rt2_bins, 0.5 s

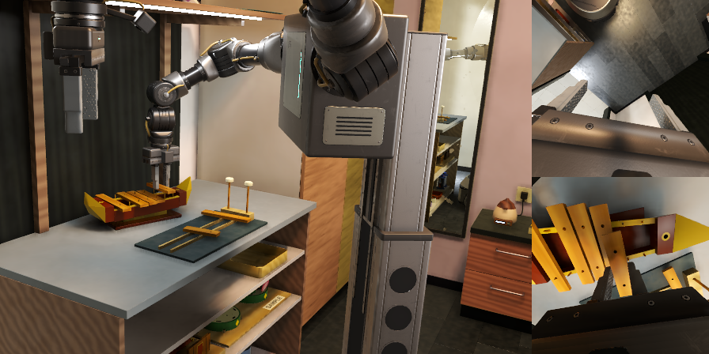R 436 -557 118, 0 1 -100, -80 -61 -1, 27. L 497 393 467, 0 0 -100, 0 100 0, 110. Base. Camera 351 1194 588, -14 -96 -24, -99 13 5

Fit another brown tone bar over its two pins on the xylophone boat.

0 132 106 119 128 129 122 253 128 128 128 128 128 128 0 128 128 128
